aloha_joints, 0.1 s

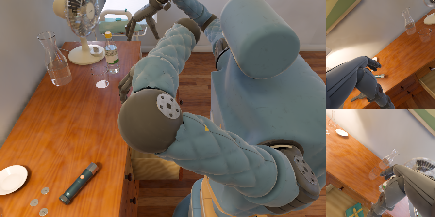R joints 7 80 42 123 86 -98 27, 393 -450 704, 0 0 -100, 100 0 0, 96, tips 17 -13 122, 29 106 124, 6 107 125, -18 107 121. L joints 133 7 -83 115 92 -97 108, 363 -46 729, 0 0 -100, -100 0 0, 96, tips 17 13 122, 29 -106 123, 6 -107 125, -18 -107 121. Torso joints 313. Camera 312 503 1184, 0 -73 -69, -100 1 0
[2.320, 0.129, -1.446, 2.007, 1.604, -1.690, 1.880, 1.00, 0.017, 0.013, 0.122, 0.029, -0.106, 0.123, 0.006, -0.107, 0.125, -0.018, -0.107, 0.121, 0.119, 1.396, 0.731, 2.155, 1.494, -1.708, 0.465, 1.00, 0.017, -0.013, 0.122, 0.029, 0.106, 0.124, 0.006, 0.107, 0.125, -0.018, 0.107, 0.121, 0.313]

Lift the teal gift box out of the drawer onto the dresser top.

[2.320, 0.128, -1.447, 2.005, 1.604, -1.690, 1.879, 1.00, 0.020, 0.011, 0.122, 0.029, -0.108, 0.123, 0.006, -0.107, 0.125, -0.018, -0.107, 0.121, 0.120, 1.398, 0.730, 2.152, 1.496, -1.707, 0.465, 1.00, 0.017, -0.013, 0.122, 0.029, 0.106, 0.124, 0.006, 0.107, 0.125, -0.018, 0.107, 0.121, 0.313]
